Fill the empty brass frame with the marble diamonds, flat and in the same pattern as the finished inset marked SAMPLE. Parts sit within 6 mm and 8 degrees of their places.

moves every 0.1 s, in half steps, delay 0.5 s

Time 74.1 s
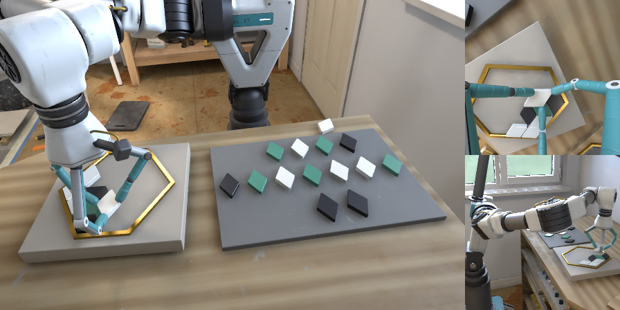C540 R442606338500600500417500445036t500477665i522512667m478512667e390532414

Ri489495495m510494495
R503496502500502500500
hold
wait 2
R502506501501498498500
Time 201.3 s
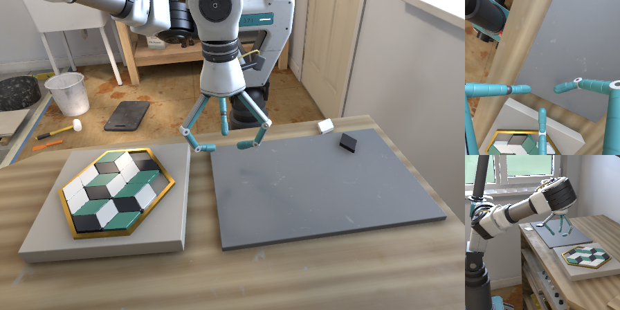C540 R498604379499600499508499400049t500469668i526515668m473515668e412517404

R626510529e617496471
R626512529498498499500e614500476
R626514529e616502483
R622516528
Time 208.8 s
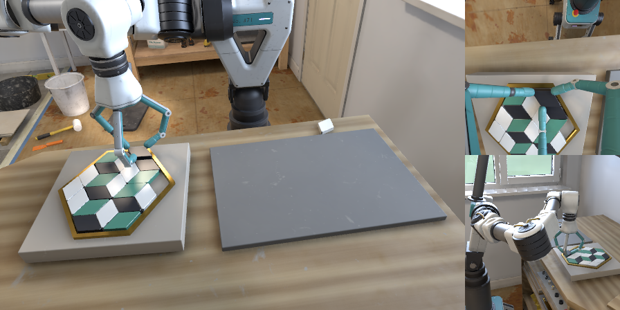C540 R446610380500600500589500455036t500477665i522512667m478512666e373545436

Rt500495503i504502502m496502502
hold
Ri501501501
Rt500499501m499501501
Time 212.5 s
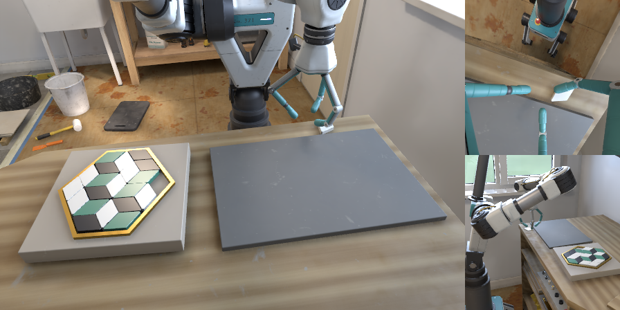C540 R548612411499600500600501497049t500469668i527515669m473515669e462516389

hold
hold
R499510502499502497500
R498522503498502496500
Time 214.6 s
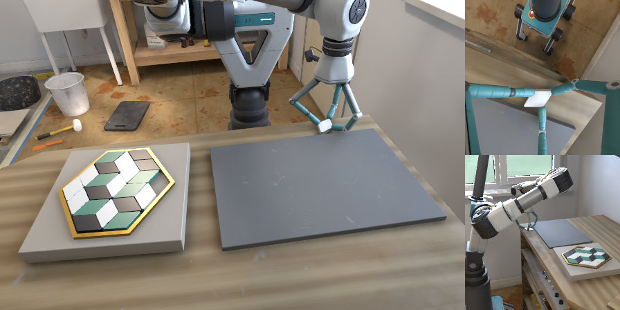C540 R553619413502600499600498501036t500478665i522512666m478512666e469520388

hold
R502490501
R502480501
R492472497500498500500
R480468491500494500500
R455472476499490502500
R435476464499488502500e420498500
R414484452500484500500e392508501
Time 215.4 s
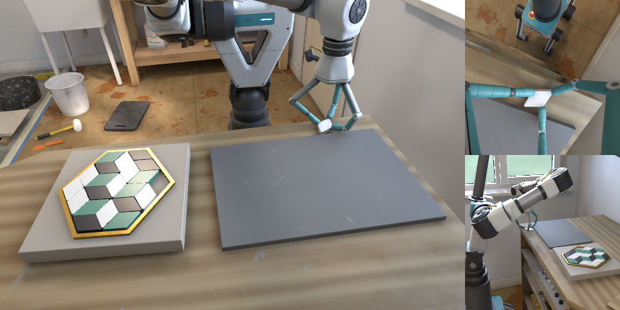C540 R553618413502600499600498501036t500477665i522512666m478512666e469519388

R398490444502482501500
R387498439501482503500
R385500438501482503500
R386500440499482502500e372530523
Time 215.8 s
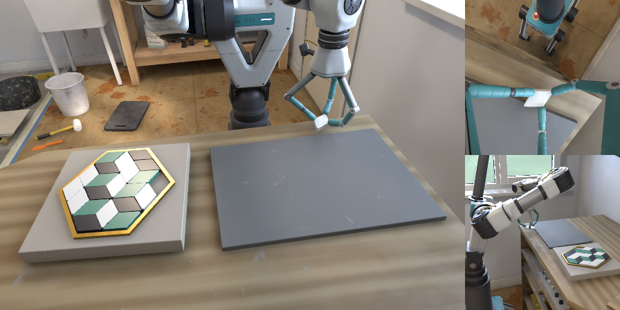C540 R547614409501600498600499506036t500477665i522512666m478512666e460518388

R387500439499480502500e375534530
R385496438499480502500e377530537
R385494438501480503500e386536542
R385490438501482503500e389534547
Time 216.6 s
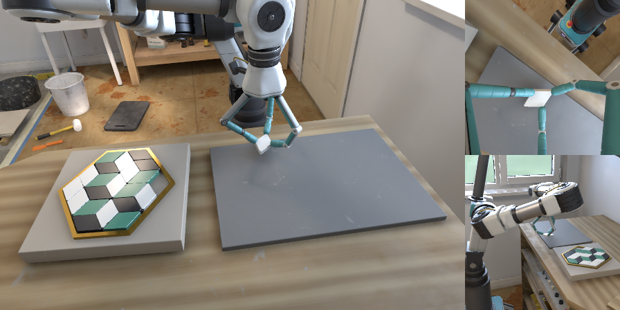C540 R506613386502600500596498529036t500477665i522512666m478512666e417527395

R387478439498480503500e432528553
R390478441498480503500t500507496i490494496m511495495e441524549
R399480445501482503500
R419484456501484503500
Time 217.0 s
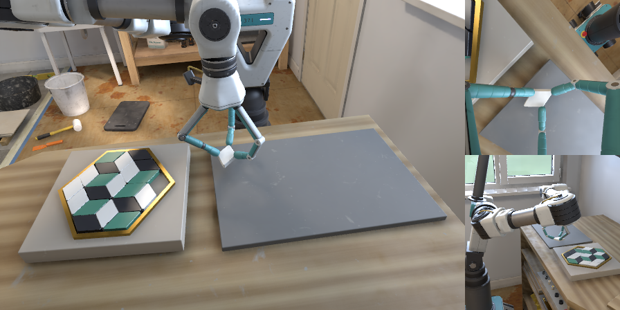C540 R488610376502600501592498538036t500477665i522512666m478512666e400533404

R440488468501486503500
R465492481
hold
R498496499
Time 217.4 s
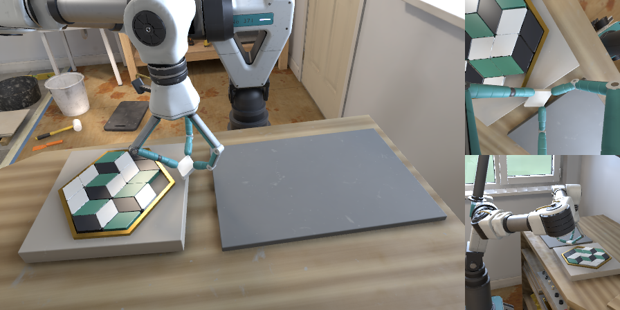C540 R469607366501600500587499549036t500477665i522512666m478512666e390537412

hold
hold
hold
R502504504498500499500
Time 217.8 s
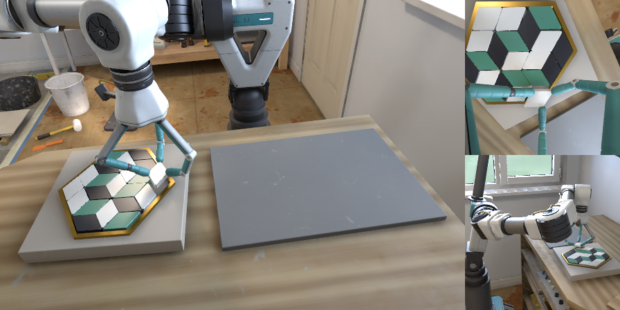C540 R461606361500600501584499554036t500477665i522512667m478512666e387539415

R502512504
R502516504498500499500
R503516502
R502512501
R499510502t500505498i492495497m508496497
R499506502t500502499i497498499m503498499
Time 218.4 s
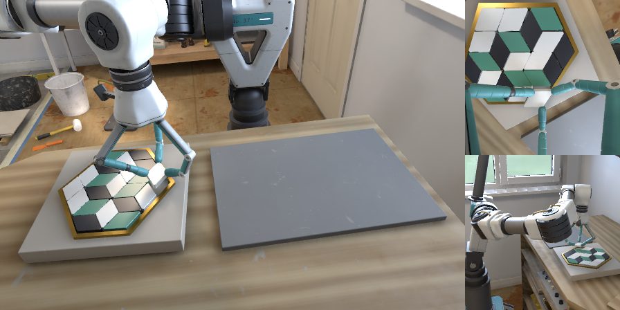C540 R461606361500600500584500554036t500477665i522512667m478512666e387539415

Rt500499500i501500500m499500500
Rt500498500i501501500m499501500
Rt500498500i502501500m498501500
Rt500495502i504503501m496503501
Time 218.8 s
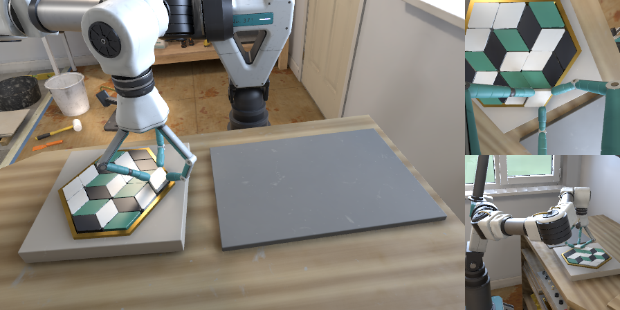C540 R461609361501600500584499554036t500477665i522512667m478512666e386541415

Rt500495503m496502502
Ri502502501
Rt500497502i501501501m499501501
hold
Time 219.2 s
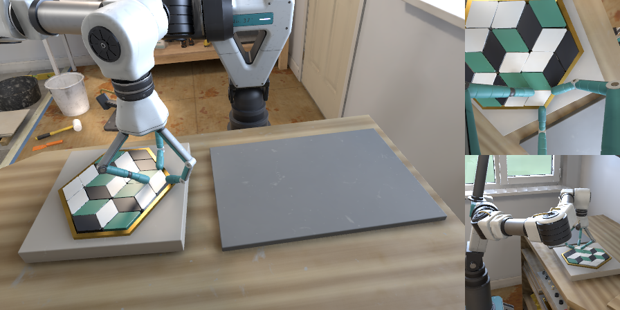C540 R461610361501600500584499554039t500475665i523513667m477513667e386541415

Rt500497502
hold
Rt500497501
hold
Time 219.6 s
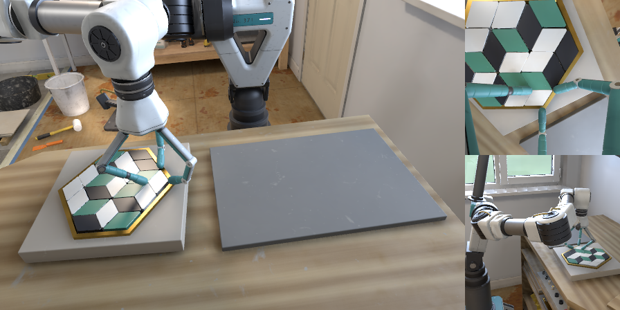C540 R461610361500600500584500554048t500471668i526515668m473515669e386541415

hold
R501490503t500498501
R502476504
R502456504
R503436507t500498507i503501507m498501507
R503412517t500493522i507504523m493504522e503466514
R502394533t500486528i511506529m489506529e502458518
R502384553i511507520m488507520e497454529
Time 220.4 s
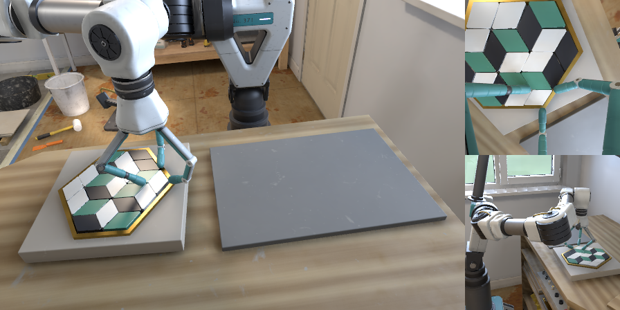C540 R461608361501600500584500554049t500468669i526515668m473515669e386541415

R504388568t500491508i508505508m492505508e494458533
R503404580
R502420582
R503442573
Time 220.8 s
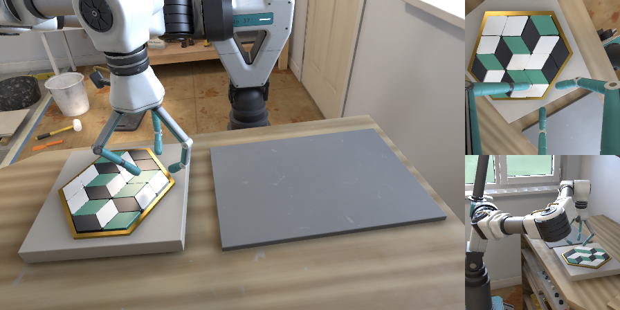C540 R461596363501600500584500554070t500458692i536520692m464521691e387535417

R503460558
R502478536502500501500
R502488518
hold
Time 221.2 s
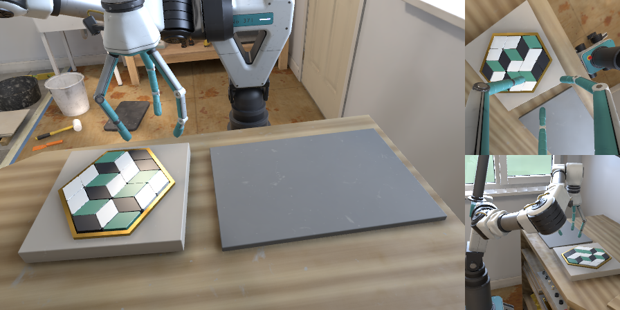C540 R461579375501600499584500554088t500450700i544525700m457525699e385529423

hold
hold
hold
hold
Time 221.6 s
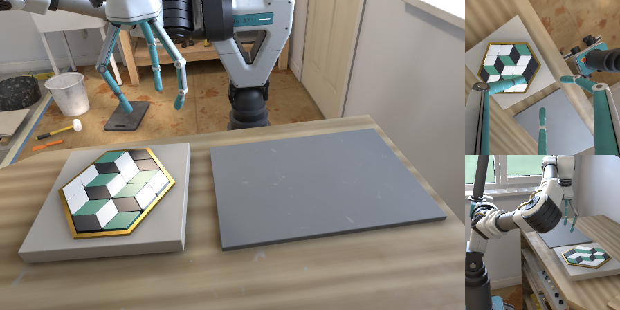C540 R461574383501600499584500554088t500449700i544525700m456525699e384527426

hold
hold
hold
hold
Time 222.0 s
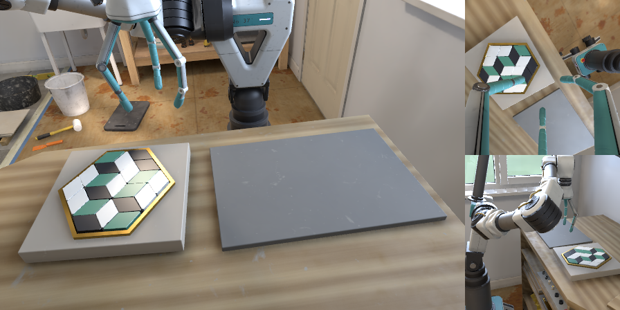C540 R461574383500600500584500554088t500449700i544525700m456525699e384527426

hold
hold
hold
hold
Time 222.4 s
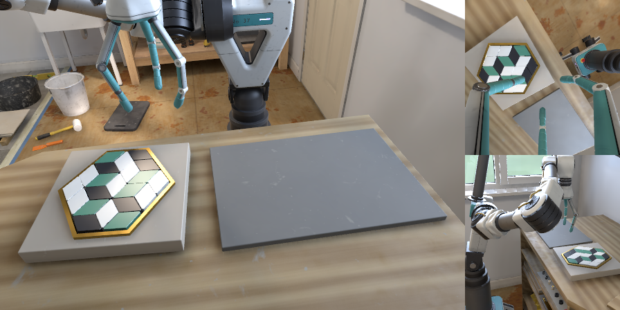C540 R461574383500600500584500554088t500449700i544525700m456525699e384527426

done
